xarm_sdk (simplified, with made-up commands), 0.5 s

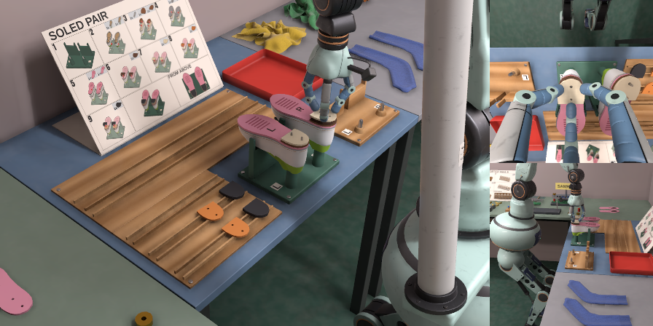R 293 -81 154, 0 1 -100, 50 87 1, 31, tips 0 -22 147, 21 12 148, -21 12 148. Base. Camera -301 861 849, 52 -60 -61, -75 -66 1
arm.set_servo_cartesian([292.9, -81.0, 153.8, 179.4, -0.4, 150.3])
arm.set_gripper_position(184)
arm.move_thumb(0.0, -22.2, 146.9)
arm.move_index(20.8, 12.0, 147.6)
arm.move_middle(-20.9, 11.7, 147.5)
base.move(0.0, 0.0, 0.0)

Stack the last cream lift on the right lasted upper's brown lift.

arm.set_servo_cartesian([292.7, -81.0, 147.1, 179.4, -0.4, 150.3])
arm.set_gripper_position(248)
arm.move_thumb(0.0, -29.6, 146.6)
arm.move_index(25.5, 14.7, 146.4)
arm.move_middle(-25.4, 15.1, 146.2)
base.move(0.1, 0.0, 0.0)
